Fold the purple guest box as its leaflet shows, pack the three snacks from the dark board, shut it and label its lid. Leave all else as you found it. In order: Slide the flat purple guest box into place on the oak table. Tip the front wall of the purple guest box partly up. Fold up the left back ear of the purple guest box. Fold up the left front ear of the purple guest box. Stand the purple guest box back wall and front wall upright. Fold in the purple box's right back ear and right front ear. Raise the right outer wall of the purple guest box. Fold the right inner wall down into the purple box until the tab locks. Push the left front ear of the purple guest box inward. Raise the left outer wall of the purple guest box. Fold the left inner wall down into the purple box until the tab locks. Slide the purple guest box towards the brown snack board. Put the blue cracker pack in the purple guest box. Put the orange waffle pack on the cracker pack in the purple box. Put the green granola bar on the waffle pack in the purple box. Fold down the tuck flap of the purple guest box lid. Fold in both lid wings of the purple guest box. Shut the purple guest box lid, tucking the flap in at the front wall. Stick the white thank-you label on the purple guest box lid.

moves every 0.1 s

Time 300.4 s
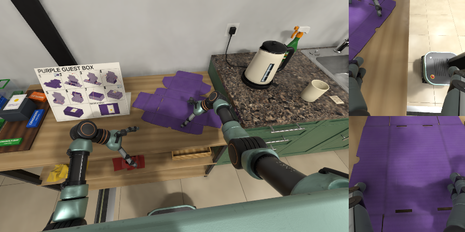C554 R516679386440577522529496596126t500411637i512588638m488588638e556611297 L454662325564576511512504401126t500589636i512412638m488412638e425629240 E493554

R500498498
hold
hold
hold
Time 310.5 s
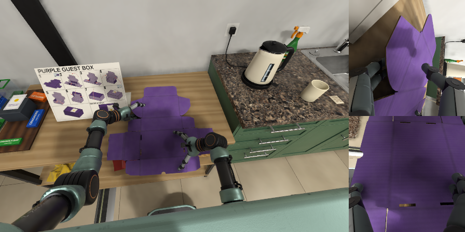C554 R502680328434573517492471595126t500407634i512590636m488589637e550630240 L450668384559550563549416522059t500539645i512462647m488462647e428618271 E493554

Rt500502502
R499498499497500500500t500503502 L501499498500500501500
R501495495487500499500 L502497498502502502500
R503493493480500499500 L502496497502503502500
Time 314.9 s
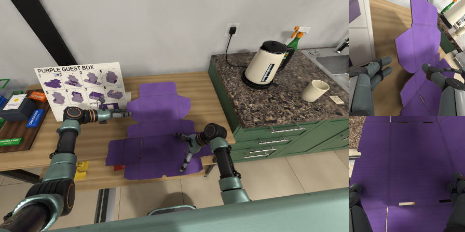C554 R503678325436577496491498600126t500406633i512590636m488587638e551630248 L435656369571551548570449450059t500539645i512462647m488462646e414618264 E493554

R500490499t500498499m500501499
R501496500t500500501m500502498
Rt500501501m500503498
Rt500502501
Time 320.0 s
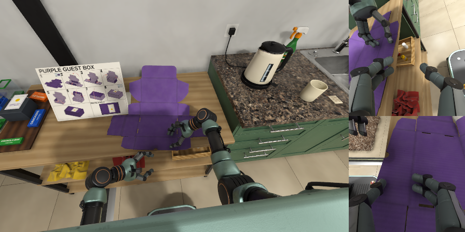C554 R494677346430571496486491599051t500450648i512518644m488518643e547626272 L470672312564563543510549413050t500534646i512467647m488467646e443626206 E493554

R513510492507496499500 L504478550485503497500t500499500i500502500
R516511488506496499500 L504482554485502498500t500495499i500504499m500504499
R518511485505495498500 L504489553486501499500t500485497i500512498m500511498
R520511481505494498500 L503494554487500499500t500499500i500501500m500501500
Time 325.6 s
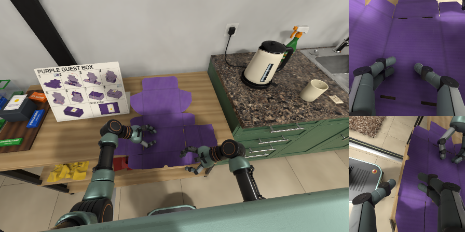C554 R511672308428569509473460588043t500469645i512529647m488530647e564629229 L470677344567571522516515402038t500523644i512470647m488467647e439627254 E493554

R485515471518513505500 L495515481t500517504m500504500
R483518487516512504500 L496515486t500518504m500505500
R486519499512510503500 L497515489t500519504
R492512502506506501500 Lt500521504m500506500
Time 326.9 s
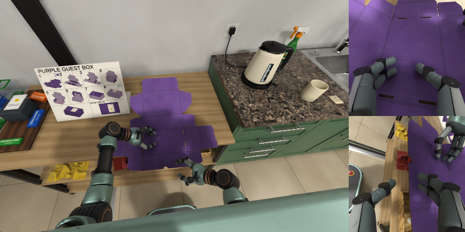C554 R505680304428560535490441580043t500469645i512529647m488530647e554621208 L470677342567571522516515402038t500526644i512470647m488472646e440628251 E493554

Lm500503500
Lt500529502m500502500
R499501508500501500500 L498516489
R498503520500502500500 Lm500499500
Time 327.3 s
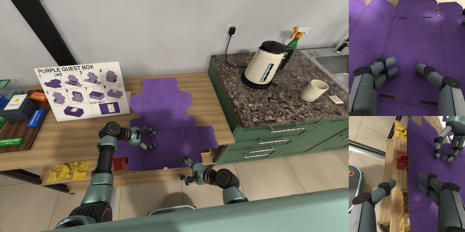C554 R505680305429560536490441580043t500469645i512529647m488530647e554622209 L470677343567571522516515402039t500528644i512470647m488474646e440628251 E493554

R497503527500502500500 Lm500499501
R497499529 Lm500498501
R498490523 Lm500497501
R499479512 Lt500527502m500496501
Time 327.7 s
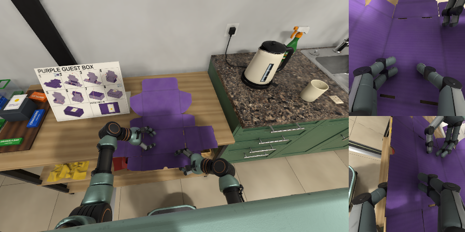C554 R504680316429560537492441581044t500468645i512529647m488530647e554626218 L470677342567571522516515402039t500529644i512470647m488474646e440628251 E493554

R498471507
R498470510 Lm500495501
R498477509t500503500 Lt500527503m500494501
R499489504 Lm500494501
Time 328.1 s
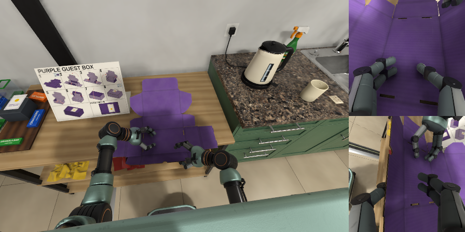C554 R504669320429560537492441580048t500465646i512529647m488530647e552626220 L470677342567571522516515402040t500529644i512470647m488472646e440628251 E493554

Rt500506499
Rt500507499 Lm500498500
Rt500505499i500499500m500499500 Lm500501500
R500499499t500502499i500495500m500495500 Lm500502499
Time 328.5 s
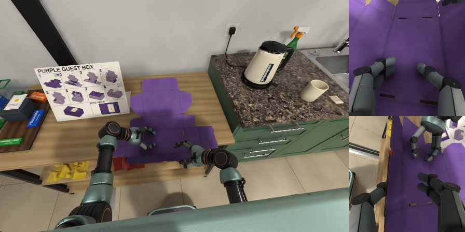C554 R504668320429560537492441580048t500465646i512529647m488530647e552626220 L470677342567571521516514402043t500529644i512470647m488468647e440628251 E493554

R500500497t500501499
R500501496i500495500m500495500
R500502495t500501499i500495500m500495500 Lt500526503
R500502495t500501500i500495500m500495500
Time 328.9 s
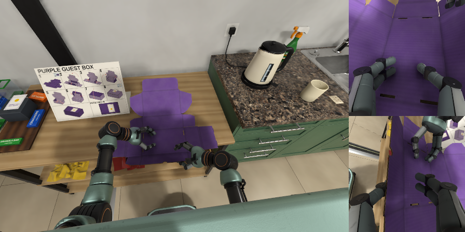C554 R504669319429560537492441580044t500463646i512524647m488524646e552626218 L470677342567571521516514402042t500529644i512470647m488470646e440628251 E493554

R500502495i500495500m500495500
Rt500501500i500495500m500495500 L499513489t500525502
R500501498t500501500i500495500m500495500 L499507489
Rt500501500i500495500m500495500 L499502490500501502500
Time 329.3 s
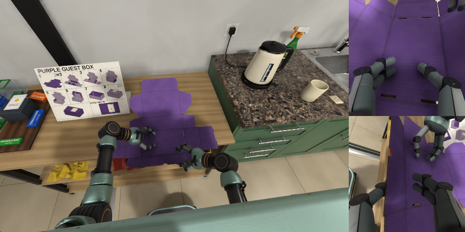C554 R504670317429560537492441580039t500462646i512518647m488518646e552626217 L470677341566572521516513402046t500533646i512470647m488470646e440628251 E493554

Rt500501500i500495500m500495500 L500497493t500520501
R500499498i500495500m500495500 L501497495t500512500
R500499496i500495500m500495500 L502497498501501501500t500502500
R500499493i500495500m500495500 L502499499t500496500
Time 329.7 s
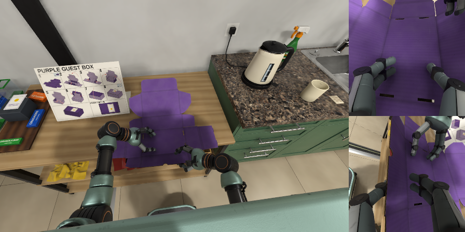C554 R504670316429560537492441580033t500462646i512512647m488513647e553625216 L470675340566573519514513402063t500550647i512470647m488470646e441628249 E493554

R501500490500499500500i500495500m500495500 L502500500501501500500t500492500
R501500489i500495500m500495500 L502500500501502500500t500489500
R501500489500498500500i500495500m500495500 L501500501t500488500
R500500491t500502499i500499499m500499499 L501500501t500488499
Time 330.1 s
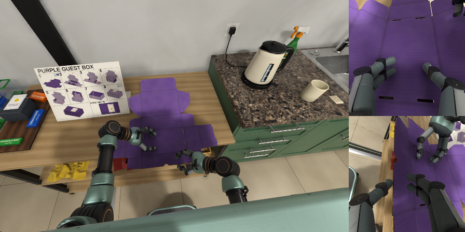C554 R504670313429560536491441580028t500463646i512507647m488508647e553624213 L471675340566573519512514402054t500541647i512470647m488470646e441628251 E493554

R500500494t500508499i500496498m500496498 L501502500
Rt500513498i500493497m500493497 L500505499
R500500498t500505500i500499501m500498501 L500508499
Rt500504501 L500511499
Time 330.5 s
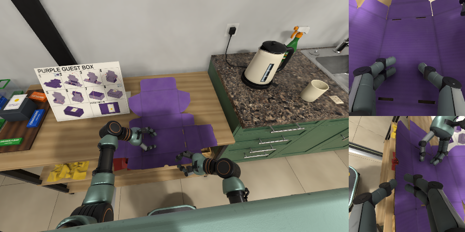C554 R504670311428560535490441580012t500473644i512502645m488502645e553624212 L471677341567572519512514402045t500532645i512470647m488470646e441628251 E493554

Rt500503501 L500516499t500499500
L499518499
Rt500505500
Rt500505500
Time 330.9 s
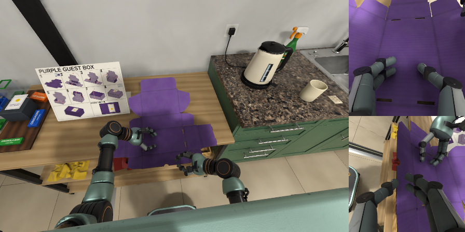C554 R504670312428560536490441580011t500476645i512504647m488504647e553624214 L471677342568572518512513402043t500530644i512470647m488469646e440628254 E493554

Rt500505500 Li500501500
Rt500505500 L499517500t500497500i500503499m500503500
Rt500505500 Lt500494500i500506499m500505500
R500500503t500502499i500498499m500498499 Lt500493500i500506499m500506500
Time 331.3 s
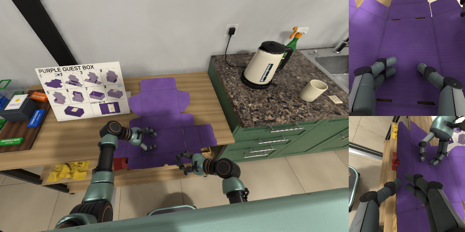C554 R504670312428560536490441580005t500481646i512504647m488504647e553624214 L471677342568572518512513402042t500531644i512473646m488470646e440628254 E493554

R500501505t500506498i500495498m500495498
Rt500501500i500501500m500501500 Lt500494500i500501500
Rt500503501i500502501m500502501 Lt500495500i500498500m500505500
Rt500502501 Lt500497501i500497501m500504500
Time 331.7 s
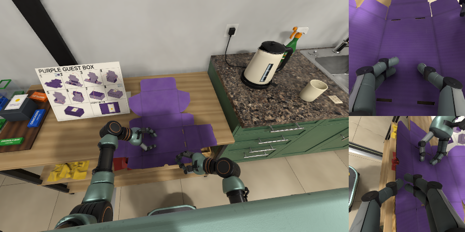C554 R504670312428560536490441580000t500485645i512502646m488502646e553624214 L471677342568572518512513402040t500530644i512476646m488469646e440628254 E493554

Rt500504500 Lt500498501i500497501m500503500
R500501504t500502500i500507500m500508500 Li500497500m500502500
R499496513497498500500t500493500i500516500m500516500 Lt500499501i500498500
R497490526493496501500t500491500
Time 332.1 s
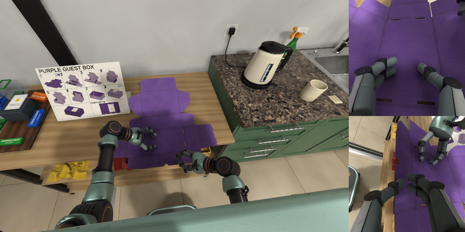C554 R504670313428560535490441580002t500488645i512507647m488507647e554625217 L471677342568572518512513402042t500530644i512473646m488469646e440628254 E493554

R495490540490495501500 Lt500498501m500503500
R494494549488496500500 Lt500496501i500501500m500504500
R492500552487498499500 Li500502500
R490505553485500498500 Lm500504500
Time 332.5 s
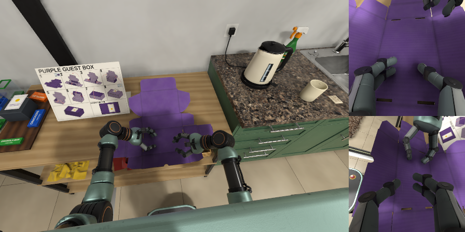C554 R501666332426564519485456589023t500479645i512520647m488519647e554631243 L471677342568572518512513402042t500530644i512473646m488470646e440628254 E493554

R490510546486501497500 Lt500496500i500501500
R491513539487502496500 Lt500497500i500499500m500503500
R492514530489503496500 Lt500498500m500502500
R493515523492504497500
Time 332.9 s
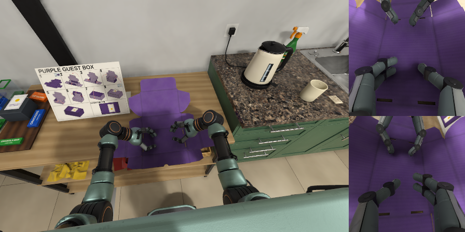C554 R498671348429570508486475596024t500479645i512520647m488520647e549628266 L471677342568572518512513402042t500531644i512473646m488470646e440628253 E493554

R496517513495503498500 Lt500496501m500502500
R499517505 Lt500494501i500501500m500504500
R500515502500500500500 Lt500493500i500502499
R500514502
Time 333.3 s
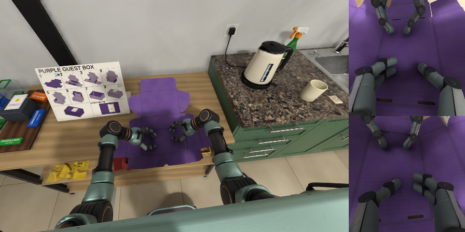C554 R497677351430572506488480597023t500479645i512520647m488520647e549627270 L471677342568572518512513402042t500531644i512473646m488470646e440628254 E493554

R500514502 Lt500495500i500501500
Rt500499502
Lt500498501i500499501m500504500
Lt500499501i500498500m500503500
Rt500498503 Li500498500
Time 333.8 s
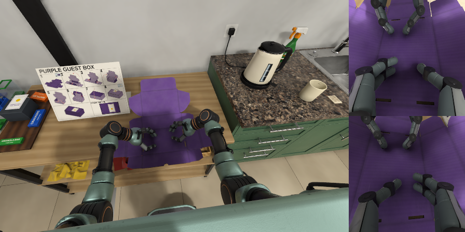C554 R496677352430571506487480597023t500480644i512520647m488520647e549627272 L471677342567572518512514402041t500529644i512474646m488469646e440628255 E493554

L499511502t500500501i500498500m500502500
Rt500497503 L499504501t500502501i500497500m500501500
Rt500496502 L498491498502500501500t500504501i500496500m500499500
L498476494503500500500t500504501
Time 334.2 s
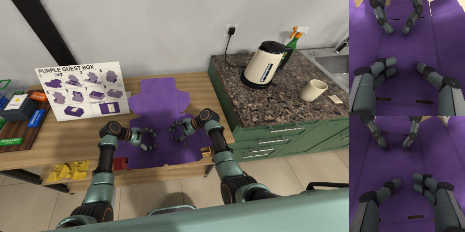C554 R496677351430571505487481597023t500480645i512520647m488520647e549626271 L471677341566573518512514402042t500530644i512471646m488469646e440628252 E493554

L499472483506500499500
L499478471508501498500
L500487459510501498500
L502493452511500498500
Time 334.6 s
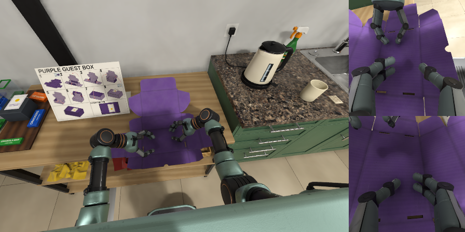C554 R497677351430571504487481597024t500479645i512520647m488520647e549626271 L471666328568569527512525404047t500533645i512469646m488468646e441631235 E493554

L505500449513499500500
L505508450514499502500
L505519461514499503500
Rt500498502 L504530473515499505500
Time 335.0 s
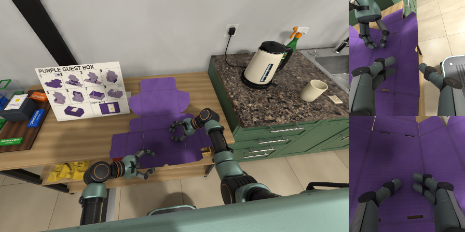C554 R497677352430571505487481597024t500479645i512520647m488520647e549626272 L473668308566563542513545412047t500533645i512469646m488468646e445626206 E493554

R500514501 L501534490513499505500
L499532503510499505500
L499520508505499504500
hold
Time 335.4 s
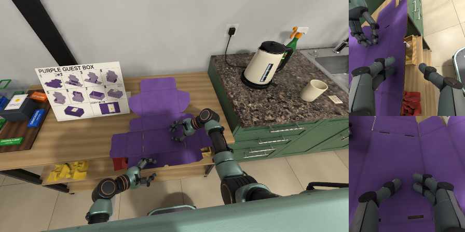C554 R497677351430571505487481597023t500479645i512520647m488520647e549626271 L473680306560560552510559420047t500533645i512469646m488468646e448624200 E493554

L500502503
Rt500497503
hold
hold
Rt500497502 L499502503i500499501m500501501
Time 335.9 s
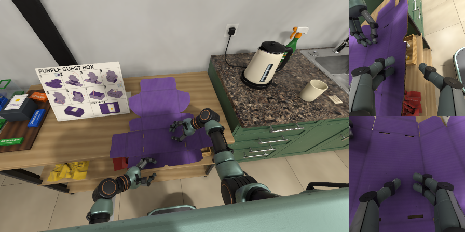C554 R497677351430571505487481597023t500479646i512520647m488520647e549626272 L473680306560561552510559420047t500533645i512469646m488468646e448624200 E493554

L499503505
hold
hold
hold
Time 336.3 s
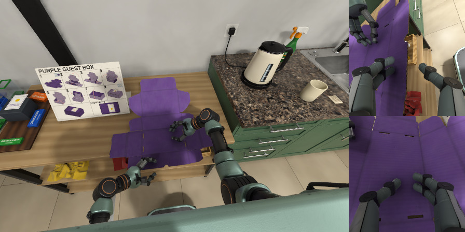C554 R497677351430571505487481597023t500479646i512520647m488520647e549626272 L473681306560560552510559420048t500533645i512468647m488467647e448624201 E493554

L498500516t500508501i500493500m500493500
Rt500496502 L496498529t500514500i500487499m500485499
Rt500496501 L496491530
L497484523i500492500m500492500
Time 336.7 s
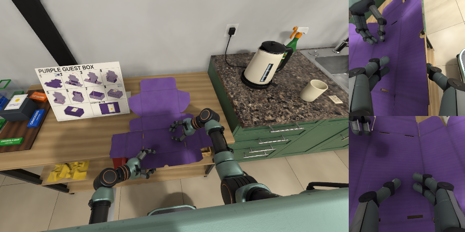C554 R497677351430571505487481597024t500478646i512520647m488520647e549626271 L472678315560561552510559420072t500545645i512457646m488455647e447627208 E493554

L498476516m500498500
L498471512
L498472515501500500500
L498475521503500500500
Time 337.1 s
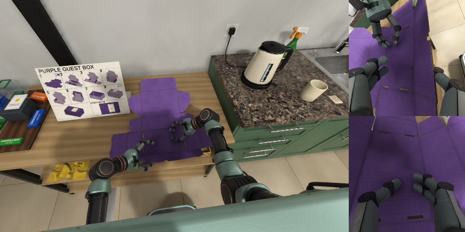C554 R497677351430571505487481597024t500479645i512520647m488520647e549626271 L471666321560560553510560421078t500549645i512454647m488454647e447628212 E493554

L497478526507500500500
L496483528511500501500t500496501
Rt500495503 L496490528513500502500t500493501
Rt500494503 L498497524511500501500t500491501
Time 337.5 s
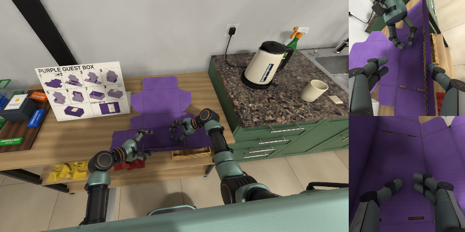C554 R497677352430571506488480597021t500482644i512520647m488522647e549626271 L469660331559552561508572431079t500551645i512454647m488454647e446629217 E493554

Rt500492504 L501502505501499500500t500491501
L503505485491499499500t500492501
Rt500490504m500497500 L504510475488500498500t500494500
Rt500489503m500497499 L504515474489500498500t500495500
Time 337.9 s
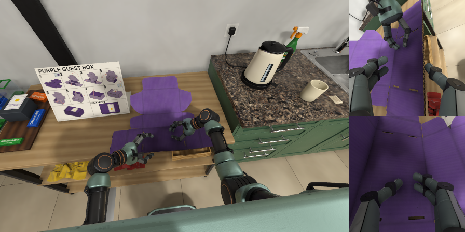C554 R496677352430571506488479597021t500483645i512520647m488522647e549626271 L470663325560558555510564423073t500544646i512454647m488454647e446629215 E493554

Rm500496499 L504518473492500499500
Rt500488503 L504515475496500499500t500500499
Rt500488504 L502509484t500503500
Rt500487504 L500504495t500504500
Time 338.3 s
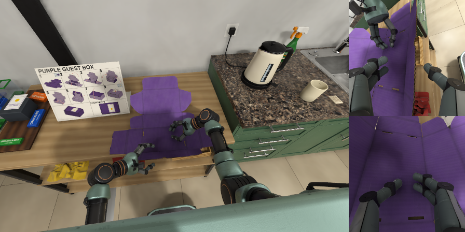C554 R496677352430571506488479597021t500482645i512520647m488520647e549626271 L472667316561560552510559420072t500544646i512454647m488454647e447627207 E493554

Rm500497499
Rt500486504 L500501501t500502500
hold
Rt500486504
Rt500485504 L500500500
Rm500499500
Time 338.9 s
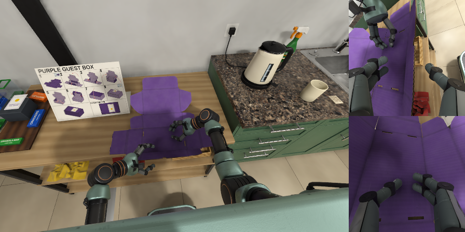C554 R496677352430571506488480597020t500482645i512520647m488519646e549626271 L472668315561560552510559420075t500546646i512454647m488454647e447627207 E493554

L500500500
Rt500485504m500500501
Rt500484504m500501500
L500500501
R501513495 L500500500
R501513493m500501501 L501500498 B502501499
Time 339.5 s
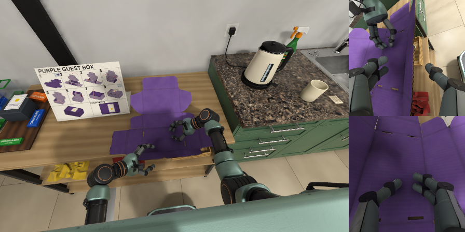C554 R497677352430571506488479597021t500481645i512520647m488519646e549626271 L472668315561560552510559420075t500546646i512454647m488454647e447626206 E493554

R502513490500499499500 L502500494500499500500 B506503497
R502513487m500501500 L502500492 B509504495
R502513485500498498500m500501500 L502501491500499500500 B511505494
R502513485t500483504 L502501490500499500500 B512506493
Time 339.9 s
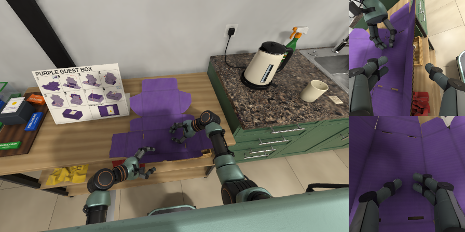C554 R497677348429571505486479597022t500481644i512520647m488520646e550627267 L473668311560560553511559420075t500546646i512454647m488454647e450625202 E493554

R503513484 L503500488499499500500 B512506493
R503513485500498498500 L503500489499499500500 B511505494
R502513487 L503500491500499500500 B509504495
R502513489 L502500494 B507503496
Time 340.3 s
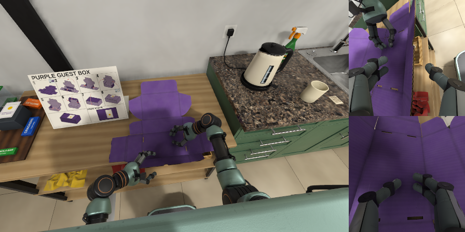C554 R497677344430571504485479597023t500480645i512520647m488520646e550628264 L474668306559560554513559420075t500546646i512454647m488454647e453622197 E493554

R502514491 L501500497500499500500 B504502498
L501500499
hold
hold
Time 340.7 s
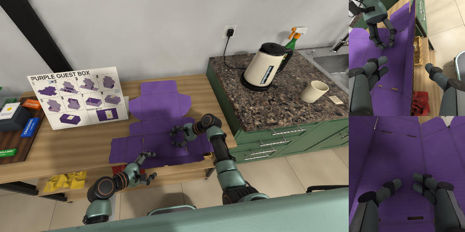C554 R498677343430571504485479597022t500480644i512520647m488520646e550629263 L474668305559560554513559420075t500546646i512454647m488454647e453621197 E493554

hold
hold
R500500501500500500500 L485503503494503496500t500508500i500493500m500493500
Rt500484505 L468506506488507492500t500516500i500485500m500485500
L453506507485510491500t500523500i500481500m500478500
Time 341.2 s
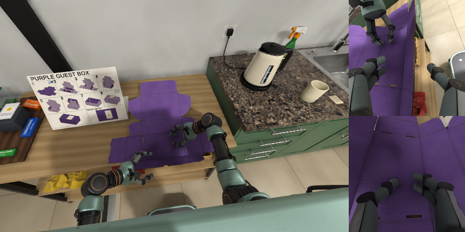C554 R497676344429570504485480597030t500473647i512520647m488520646e549628263 L467669306564561546512551415088t500553646i512448647m488448647e437625200 E493554

Rt500493502 L447506507483510491500t500524498i500474497m500478498
Rt500495501 L444504513482510493500t500524493i500472492m500473492
Rt500497501 L445501522483510495500t500524487i500471486m500472486
Rt500499500 L450499531484508497500t500524484i500473484m500472484
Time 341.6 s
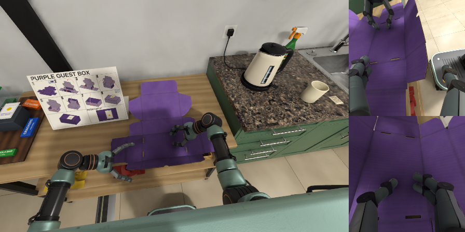C554 R498676344430571504485480597030t500472647i512520647m488520646e550628263 L445671312576562519503526404126t500583640i512416641m488417641e409624222 E493554

Rt500499500 L457500538486507500500t500517487m500481488
Rt500501500 L467503543488505504500t500511491m500490493
Rt500502500 L477506545490503506500t500505495
Rt500503500 L488509539493501507500
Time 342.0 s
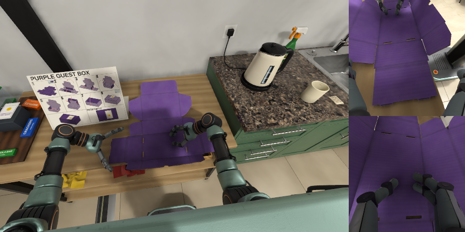C554 R498676343430571503485480597029t500473647i512520647m488520646e550628263 L430672326576565503495510401126t500600627i512398629m488399629e407621252 E493554

Rt500503499 L495511533496500507500
Rt500504499 L503515521498499503500
Rt500505499 L509518510499499499500
L509513503
